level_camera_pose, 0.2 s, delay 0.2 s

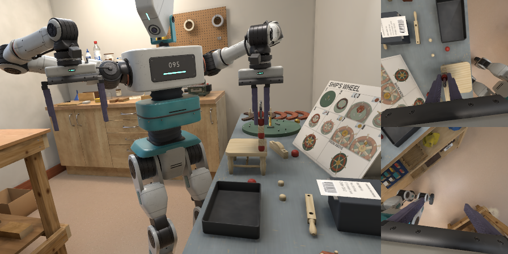R -341 145 728, 0 100 0, -87 0 -49, 128. L 209 204 777, 0 100 0, -96 0 27, 19. Base. Camera 392, -2 25 97, 100 9 0
R415536432500600500413500451128 L552551444500600500404500527019 B500500500

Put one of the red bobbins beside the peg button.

L552541444500600500404500527000
